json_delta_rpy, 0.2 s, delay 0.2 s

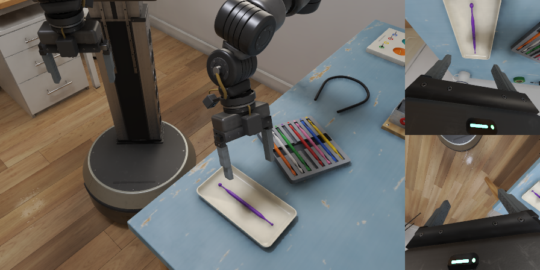R 456 34 229, 0 0 -100, 0 100 0, 110. L 631 390 128, 44 19 -88, -47 88 -4, 93. Camera 1068 280 671, -69 2 -72, 3 100 0

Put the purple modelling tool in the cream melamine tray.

{"left": {"position": {"x": -0.4, "y": 0.3, "z": 0.1}, "grip": 1.00}}
